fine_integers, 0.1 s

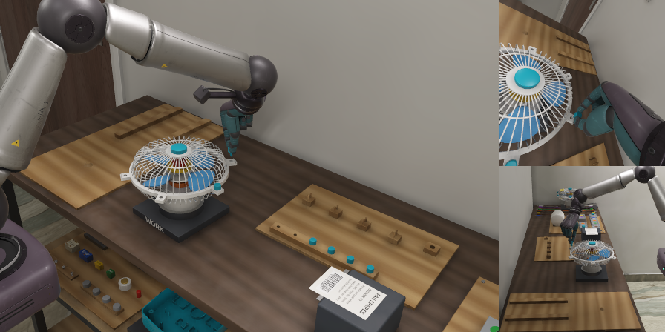R 593 -103 167, 0 0 -100, 55 84 0, 2, tips 15 35 124, 16 59 126, 7 45 63, -10 43 56, -22 42 51. Base. Camera -213 -782 751, 68 52 -52, 63 -78 3
59282,-10339,16666,9008,30082,24,167,1510,3500,12409,1563,5871,12568,660,4463,6251,-1019,4341,5565,-2215,4199,5051,0,0,0

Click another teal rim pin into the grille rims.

59309,-10461,16299,9009,30078,21,0,1604,4983,11901,1768,4407,12053,651,4460,6235,-1031,4365,5552,-2177,4200,5043,1,8,1
